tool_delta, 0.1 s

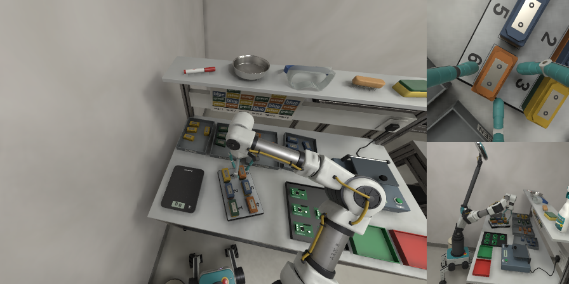R 130 669 290, 11 98 -17, -98 8 -17, 54, tips 0 -34 199, 28 18 199, -28 17 200. Base. Camera 736, 0 82 57, 100 0 0

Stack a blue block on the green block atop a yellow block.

R502498487501500500501t500500500i500500500m500500500 B500500500
